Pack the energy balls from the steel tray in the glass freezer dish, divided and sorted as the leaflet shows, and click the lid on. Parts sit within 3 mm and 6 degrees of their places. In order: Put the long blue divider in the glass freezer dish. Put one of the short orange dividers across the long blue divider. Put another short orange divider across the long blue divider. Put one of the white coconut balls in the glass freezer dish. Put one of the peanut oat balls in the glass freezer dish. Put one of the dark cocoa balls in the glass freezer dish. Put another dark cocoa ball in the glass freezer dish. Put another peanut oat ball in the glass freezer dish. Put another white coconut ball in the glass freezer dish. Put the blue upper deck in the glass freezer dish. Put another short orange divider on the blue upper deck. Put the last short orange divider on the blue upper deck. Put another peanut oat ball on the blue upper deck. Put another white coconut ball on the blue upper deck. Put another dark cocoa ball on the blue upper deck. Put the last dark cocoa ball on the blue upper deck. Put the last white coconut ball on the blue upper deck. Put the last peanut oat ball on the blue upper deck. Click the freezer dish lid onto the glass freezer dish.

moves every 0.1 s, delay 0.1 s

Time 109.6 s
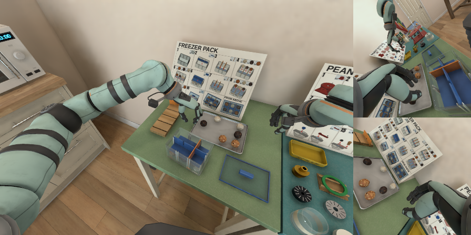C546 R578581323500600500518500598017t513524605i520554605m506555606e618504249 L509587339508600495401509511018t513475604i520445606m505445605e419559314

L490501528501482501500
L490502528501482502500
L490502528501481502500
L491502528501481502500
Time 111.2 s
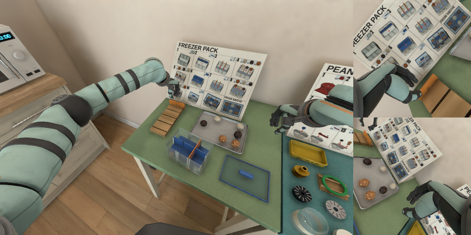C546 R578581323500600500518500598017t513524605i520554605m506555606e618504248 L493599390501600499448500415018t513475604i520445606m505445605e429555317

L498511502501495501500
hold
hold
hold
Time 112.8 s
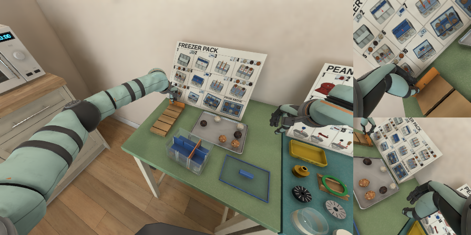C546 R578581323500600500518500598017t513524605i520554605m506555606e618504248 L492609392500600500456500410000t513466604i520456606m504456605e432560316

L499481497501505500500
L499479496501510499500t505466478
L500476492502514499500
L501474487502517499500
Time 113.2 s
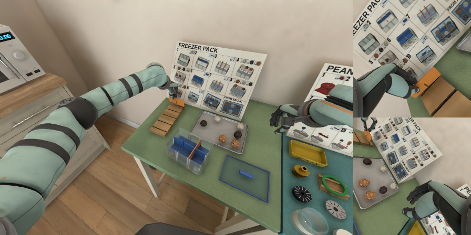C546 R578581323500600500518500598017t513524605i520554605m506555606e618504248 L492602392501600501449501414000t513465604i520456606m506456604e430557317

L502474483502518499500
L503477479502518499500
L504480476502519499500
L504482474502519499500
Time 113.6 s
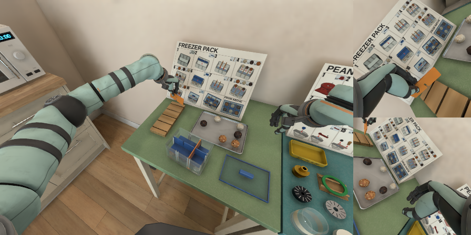C546 R578581323500600500518500598017t513524605i520554605m506555606e618504248 L494592385502600505429505430000t513465604i520457606m506456604e423555316

L504485472502519499500
L504488471502519499500
L505490470502519499500
L505491470501519499500
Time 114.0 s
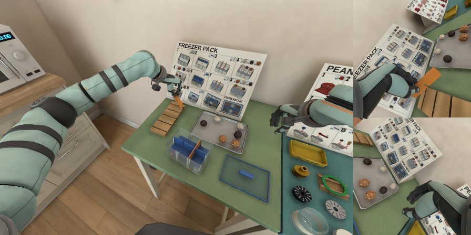C546 R578581323500600500518500598017t513524605i520554605m506555606e618504248 L496586374505600508412508454000t513465604i520457606m506456604e417555314

L505492470501518499500
L505493469502519499500
L505495469502519499500
L505496469501519499500
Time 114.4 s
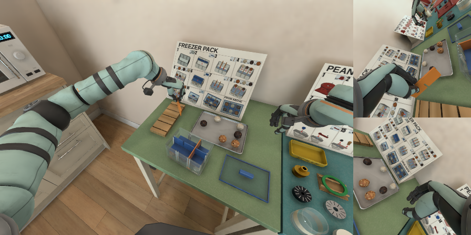C546 R578581323500600500518500598017t513524605i520554605m506555606e618504249 L498583361509599510402510480000t513465604i520457606m506456604e414556312

L505497469501519500500
L505497469502519499500
L505498469502519499500
L505500469502519499500
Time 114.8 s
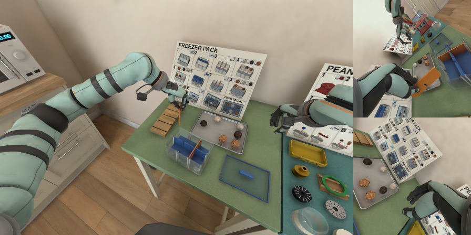C546 R578581323500600500518500598017t513524605i520554605m506555606e618504249 L501582350512599510401511505000t513465604i520457606m506456605e412558311

L506500469502519499500
L506501469501519499500
L505503470501518500500
L505504471502517500500
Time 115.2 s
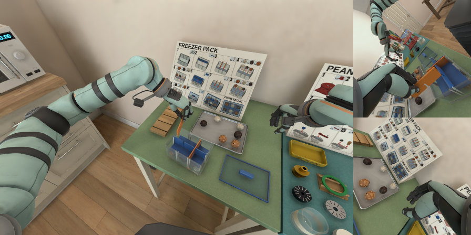C546 R578581323500600500518500598017t513524605i520554605m506555606e618504249 L504582335517598510408512537000t513465604i520457606m506456605e413560311

L504505477501514499500
L502506485501511499500
L501503492500506500500
L500500497t506466478
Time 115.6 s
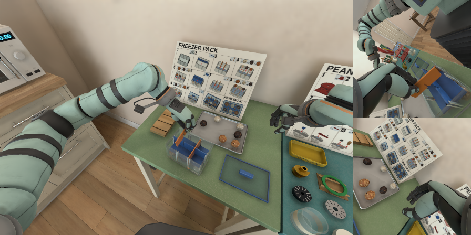C546 R578581323500600500518500598017t513524605i520554605m506555606e618504249 L505584326519598509417511554000t513465604i520457606m506456605e414563311

hold
hold
L499500500498498501500
L499502501497496501500
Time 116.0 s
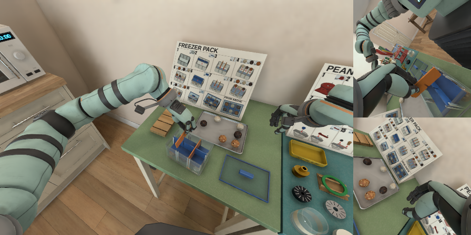C546 R578581323500600500518500598017t513524605i520554605m506555606e618504249 L506585325519598507419511557000t513465604i520457606m506456605e415563311

L500504500
L500505499
L499505499
L499505499
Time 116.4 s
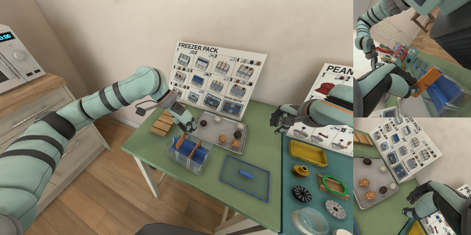C546 R578581323500600500518500598017t513524605i520554605m506555606e618504249 L506588325518598506417512554000t513465604i520457606m506456605e415564311

L499504498
L499503498499500500500
L500504499496500502500
L500504501493500505500
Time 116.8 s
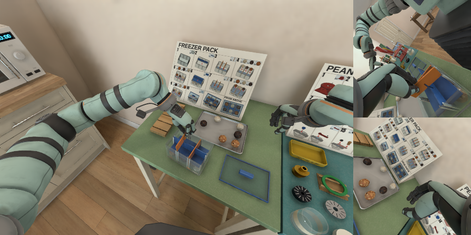C546 R578581323500600500518500598017t513524605i520554605m506555606e618504249 L505590325518598504417513554000t513465604i520457606m506456605e415566310

L501504502491500507500
L502505502491500507500
L502503501495500504500
L500501500
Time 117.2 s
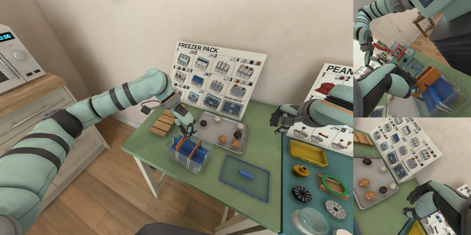C546 R578581323500600500518500598017t513524605i520554605m506555606e618504249 L506593326508599491416512552000t513465604i520457606m506456605e419564312

L499499499500500500500
hold
L500499499
hold
hold
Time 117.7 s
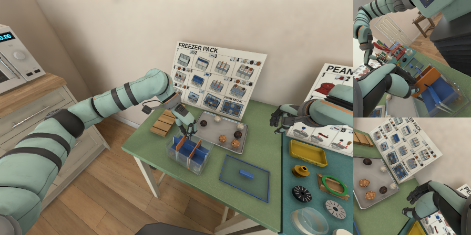C546 R578581323500600500518500598017t513524605i520554605m506555606e618504249 L506593326508599491416512552000t513465604i520457606m506456605e420564313

hold
L499504499
L499509499
L499511499t507466479i493522488
L499511500
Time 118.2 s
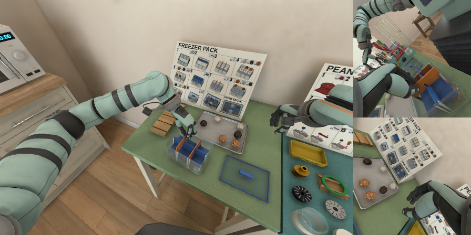C546 R578581323500600500518500598017t513524605i520554605m506555606e618504249 L506595326508599491416512552000t513465604i520457606m506456605e420565312

L500509499
L500506499
hold
L499499499
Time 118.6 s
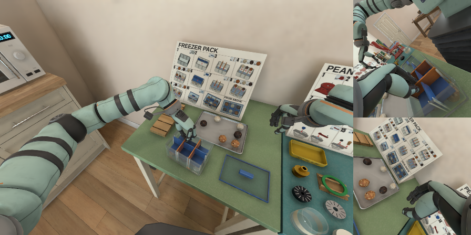C546 R578581323500600500518500598017t513524605i520554605m506555606e618504249 L506600326508599491416512552000t514465604i521457606m506456604e420568312

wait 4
Rt499496501i500505502m499497498
Rt499486502i498517503m498487488
Rt499474501i496527501m499481471
Rt500470498i496529497m500484465
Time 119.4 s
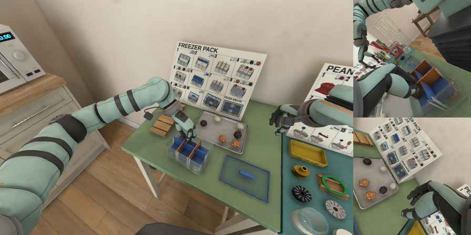C546 R578581323500600500518500598026t512517606i519564608m504547599e618504249 L506600326508599491416512552000t514465604i521457606m506456604e420568312

Rt501477497i495520496m501493472
Rm501501484
Rt500494498m500501492
hold
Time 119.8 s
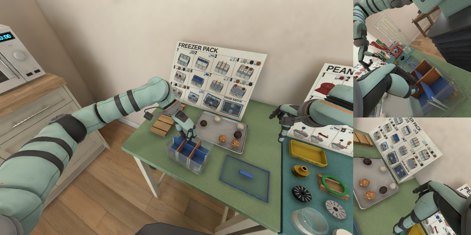C546 R578581323500600500518500598057t513492604i514588604m505536566e618504249 L506600326508599491416512552000t514465604i521457606m506456604e420568312

Rt500506501i499498501m500500498 Lt505473485i494517491m498513492
Rt500512501i499492501 Lt501490497i498506498m499505498
Rt500516501i499489501 Lt500501500i500499500m500499500
Rt500513500i500488500 Lt500501500
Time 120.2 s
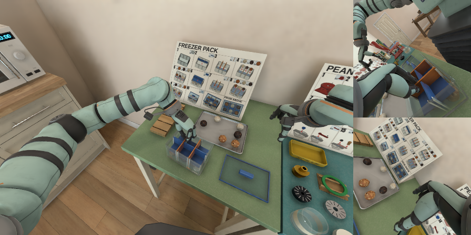C546 R578581323500600500518500598050t513498604i513584606m505537562e618504249 L506600326508599491416512552000t514466604i521456606m506456605e420568312

Rt500512500i500492499 Lt500501500i500498500m500498500
Rt500507500i500492499 Lt500502499i500498499m500498499
Rt500505500i500499500 Lt500505500i500492500m500494500
Rt501513499i501489500m500500499 Lt500509500i499489499m500491500
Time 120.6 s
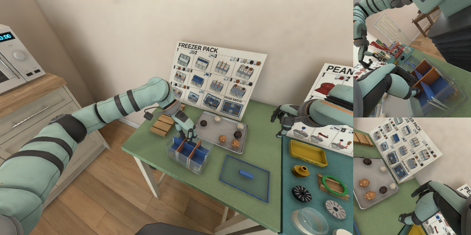C546 R578581323500600500518500598031t513511604i513572605m505537562e618504249 L506600326508599491416512552003t513469604i521454606m506453605e420568312

Rt500501500i500497500m500500501 Lt500507501i499492500m500493501
Rt499500500i500495500m500500501 Lt500504500
Rt500508499i501489499m500500499
Rt500498500i500498500m500500499 Li500501500
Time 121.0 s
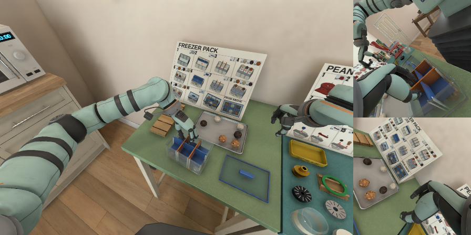C546 R578581323500600500518500598024t513514604i513567605m505537563e618504249 L506600326508599491416512552018t513476605i520445605m506445605e420568312

Rt500498500 Lt499500500
Rm500500501
hold
L499497499
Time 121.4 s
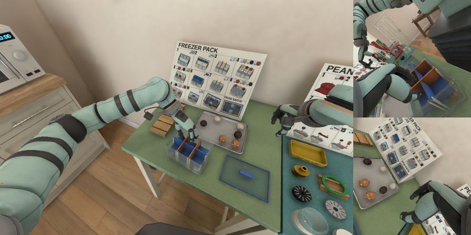C546 R578581323500600500518500598024t513514604i513565605m505537562e618504249 L506600326508599491416512552018t513476604i520446605m506445605e420568312

L500495499
L500487499
L499478499500499500500
L498477499500495500500
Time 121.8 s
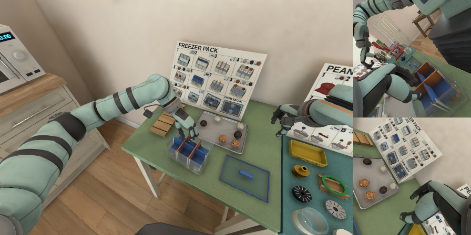C546 R578581323500600500518500598024t513513604i513565605m505537563e618504249 L506596326508599491415512552018t512476605i520446605m506445605e420567312

L496481500500490500500
L493482501500486501500
L489480502499483501500
L485481504499482501500
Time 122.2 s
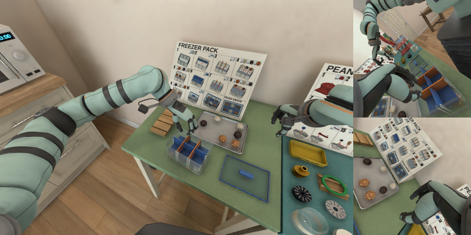C546 R578581323500600500518500598024t513513604i513565605m505537563e618504249 L504588327508599493408510537018t512476605i520446605m506445605e416561312

L482484505500482501500
L481487505500482501500
L480489506500483501500
L479490506500483501500
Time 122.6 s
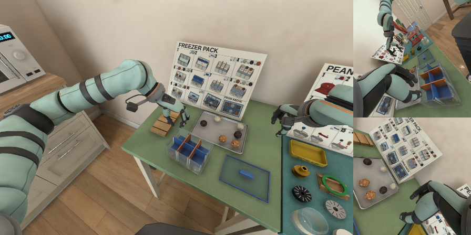C546 R578581323500600500518500598024t513513604i513565605m505537563e618504249 L497582329509599495401509510018t512476605i520446605m506445605e406556309

L479491506499482501500
L479493506499482502500
L479494506500483502500
L479495506500483501500
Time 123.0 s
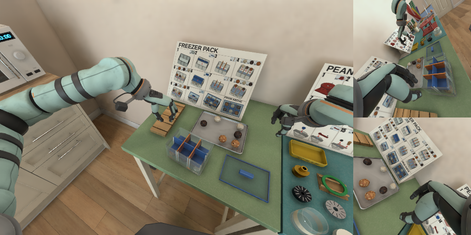C546 R578581323500600500518500598024t513513604i513565605m505537563e618504249 L487579333508600496402507483018t512476605i520446605m506445605e397550303

L478495507500483501500
L478496507500482502500
L478497506500482502500
L478497507500483501500
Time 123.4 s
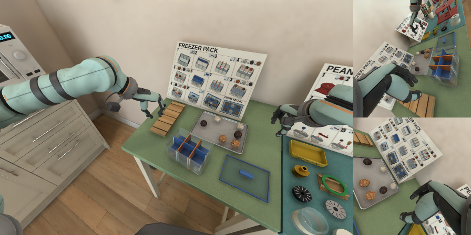C546 R578581323500600500518500598024t513513604i513565605m505537563e618504249 L478578336507600498410505457018t512476605i520446605m506445605e389545297

L479497507500483501500
L479498506500482502500
R498499500 L478499506500482502500
R487503504499497500500e496505514 L478499507500482501500
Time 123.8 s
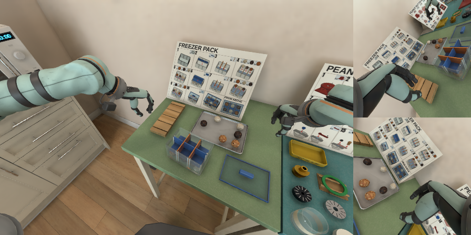C546 R578581323500600500518500598024t513513604i513565605m505537563e618504249 L469577339505600499422504437018t512476605i520446605m506445605e384540291

R475508509498493500500e492508525 L478499507500483501500
R464513513498489500500e484506534 L478500507500483502500
R457517516498487500500 L478501507500482502500
R455522516497487500500 L479501507500482501500
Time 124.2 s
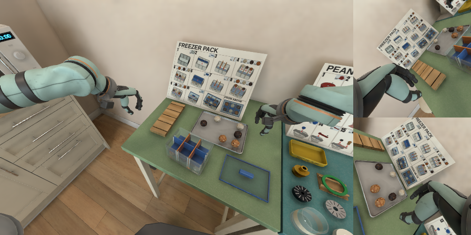C546 R566586328500600497506503600024t513513604i513565605m505537563e614506258 L458577343503600500445502417018t512476605i520446605m506445605e380536285

R457525515497487501500 L479502506500482501500
R463530513498487501500 L479503506500483502500
R471534510499487501500 L481503506500484502500
R483530506499490501500 L486504504500486502500
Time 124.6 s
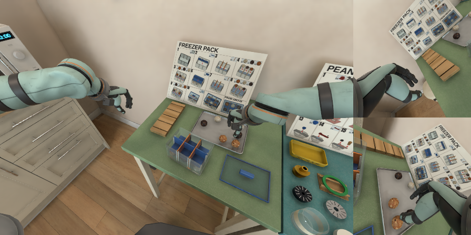C546 R548599334502600492486508599025t513513604i513565605m505537563e603511275 L449579346501600501469501405018t512476605i520446605m506445605e379534282

R494522502499494500500 L491504502500489501500
R499511499 L496502500
hold
R501499498501500501500
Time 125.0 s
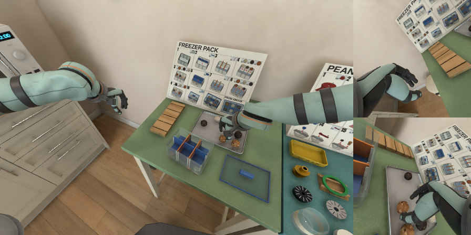C546 R545607335502600491479510597025t513513604i513565605m505537563e599518281 L445581347501600500481500402018t512476605i520446605m506445605e378534281

hold
hold
hold
hold
hold
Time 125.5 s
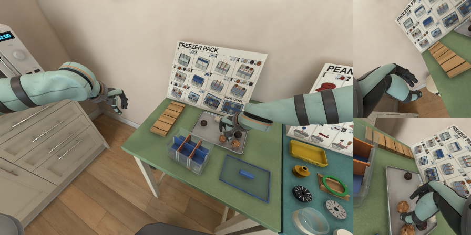C546 R545607335502600491479509597025t513513604i513565605m505537563e600519281 L445581347500600500481501402018t512476605i520446605m506445605e379534282

R501498499 L501498498
hold
L501498499
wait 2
R501509498t500506500i500496500
R501519498
R501515499i500496500
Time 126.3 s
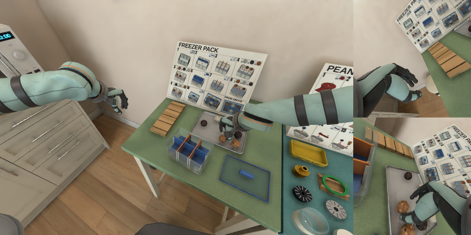C546 R545609335502600491479509597024t513514604i513564605m505537563e600520281 L445581347500600501481501402018t512476605i520446605m506445605e379534282

R501506499t500504500i500496500
Rt500504500i500496500
Rt500499500i500498500
Rt500503499i500497499m500500499
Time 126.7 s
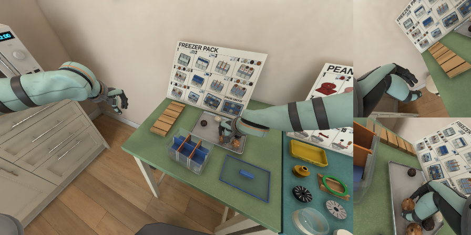C546 R545613335502600491479509597016t513519605i513560605m505537563e600523282 L445581347500600500481501402018t512476605i520446605m506445605e379534282

Rt500504499i500495499m500500497
Rt500506499
R500498499m500500497
R500495499m500500497
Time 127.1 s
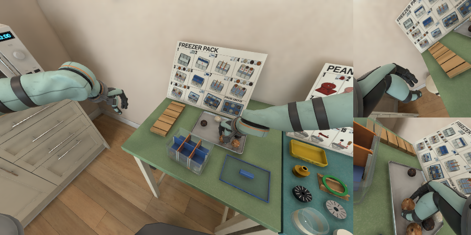C546 R546613335502600491479509597016t513519604i513559605m505537561e600523282 L445581347500600500481501402018t512476605i520446605m506445605e379534282

R500490499i501495499
R498481498m500500497
R493472498
R483466497
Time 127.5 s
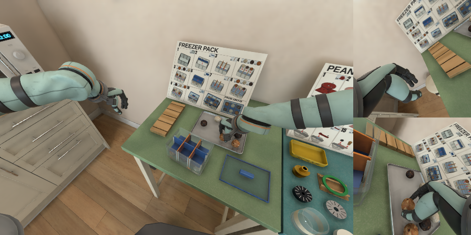C546 R545610335502600491479509597015t513520604i513559605m505537558e600520281 L445581347500600500481501402018t512476605i520446605m506445605e379534282

R472463495500501500500e479474502
R462468494e473477506
R457474494
R454480494
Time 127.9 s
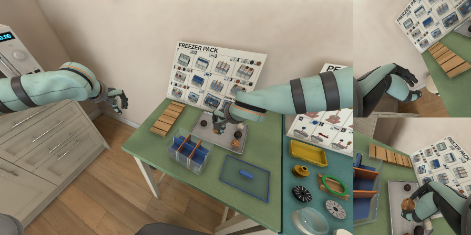C546 R536596334501600492480508598015t513520604i513559605m505537556e592510282 L445581347500600501481501402018t512476605i520446605m506445605e379534282

R452485493
R453491493500501500500
R457495494
R468500495
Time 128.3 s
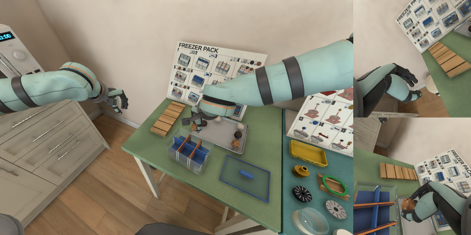C546 R515589332502600491480509598015t513520604i513559605m505537556e577506287 L445581347500600500481501402018t512476605i520446605m506445605e379534282

R480504496
R491503497
hold
hold
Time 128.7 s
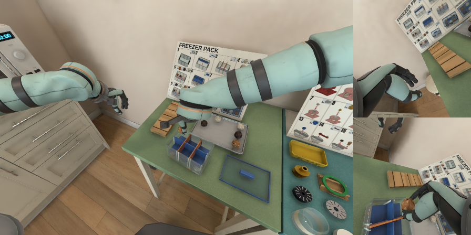C546 R502590330502600491481509598015t513520604i513559605m505537556e568507289 L446581347500600500481501402018t512476605i520446605m506445605e379534282

R501499499
R501500499
R501508499
R502515499
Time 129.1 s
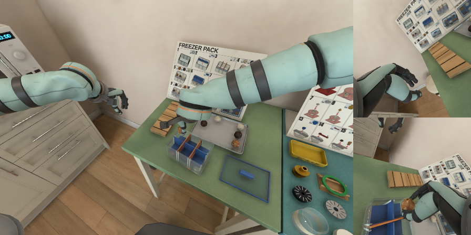C546 R502590330502600491481509598015t513520604i513559605m505537556e568508289 L445581347500600500481501402018t512476605i520446605m506445605e379534282

R502515500
R501512499
R501506498
hold
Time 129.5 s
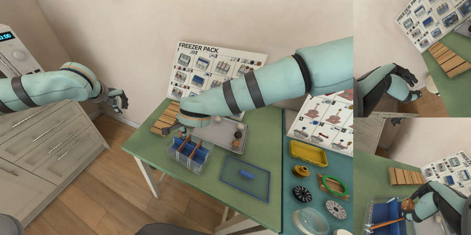C546 R503597330502600491481509598015t513520604i513559605m505537556e567512291 L445581347500600500481501402018t512476605i520446605m506445605e379534282

hold
R501499499
hold
Ri500497500
R501498499t500501500i500499500
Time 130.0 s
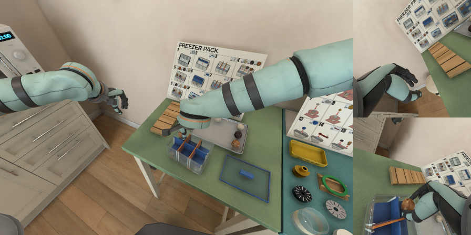C546 R503598330502600491481509598015t513520604i513559605m505537556e567512291 L445581347500600500481501402018t512476605i520446605m506445605e379534282

R501497499t500499500i500501500
R501496499t500498500i500501500
R501494499t500498500i500502500
R501489499t500498500i500503500
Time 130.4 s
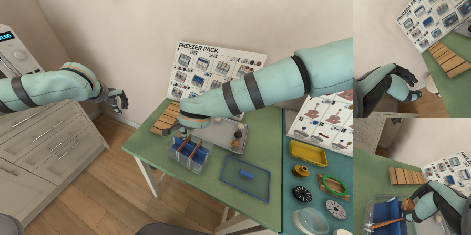C546 R503597330502600491481509598018t512518604i513560605m505537556e567512291 L445581347500600500481501402018t512476605i520446605m506445605e379534282

R501484499t500497500i500505500
R506481503t500496500m500500503
R513480508m500500504
R524487516m500500505
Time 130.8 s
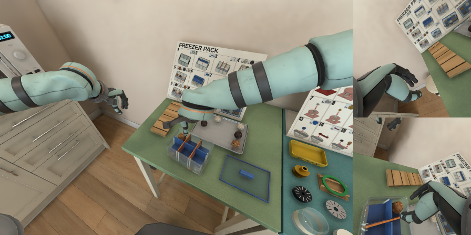C546 R505590332502600492481509598023t512515604i513564605m505537557e569508289 L445581347501600501481501402018t512476605i520446605m506445605e379534282

R534496524500499500500
R538503528m500500502
R539509528
R538512527m500500501
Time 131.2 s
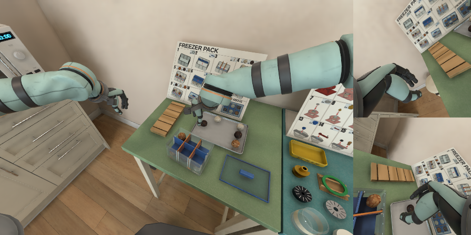C546 R519590343502600491480509597024t512513604i513565605m505537561e578510288 L445581347500600500481501402018t512476605i520446605m506445605e379534282

R537514526
R536516526
R536517526
R534519524
